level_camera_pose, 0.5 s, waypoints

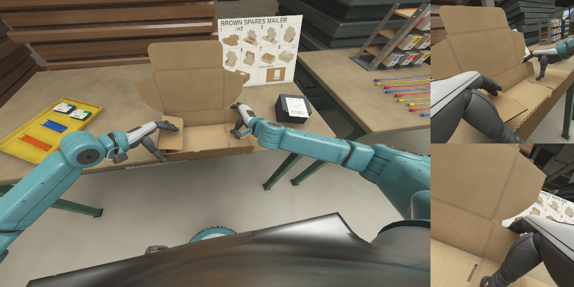R 73 455 432, -43 82 38, 2 -41 91, 82, tips 16 -2 122, 21 95 125, 4 95 125. L -158 412 279, 57 82 4, -23 21 -95, 96, tips 15 13 123, 21 -106 124, 4 -106 126. Base. Head -10 56. Camera 1311, 0 83 56, 100 0 0
R518614358457582538502459591082t500500500i500500500m500500500 L461603320557582504477521405096t500500500i500500500m500500500 B500500500 E500500

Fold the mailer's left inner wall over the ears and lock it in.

R519617358460583538501459591091t485490496i501500500 L460604320557582504477520405096t500498500m500502499
